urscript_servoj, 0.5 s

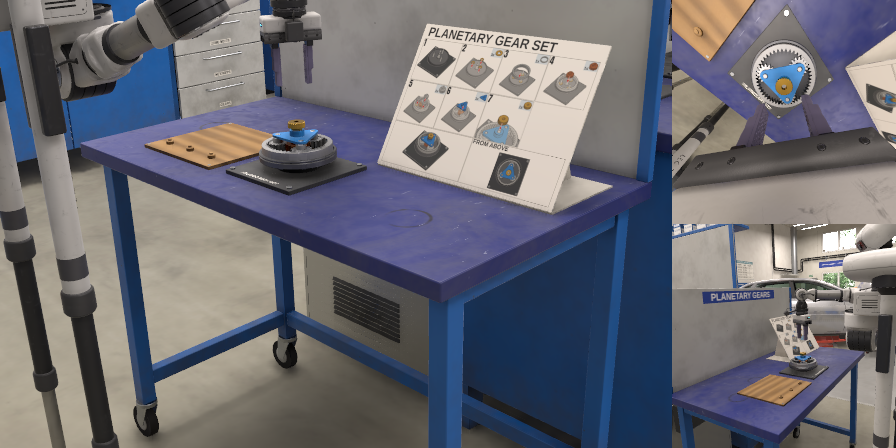R joints 85 110 -74 119 -65 93 150, 607 -135 189, 0 -1 -100, 93 -37 1, 48. Torso joints 585. Base. Camera -322 -1540 549, 54 75 -37, 80 -60 -4
servoj([1.4795, 1.9267, -1.2989, 2.0841, -1.1365, 1.6216, 2.6152])
rq_move(144)
set_torso([0.585])
set_base([0.000, 0.000, 0.0000])

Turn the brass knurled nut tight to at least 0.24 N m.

servoj([1.4786, 1.9336, -1.2908, 2.0760, -1.1264, 1.6294, 2.6117])
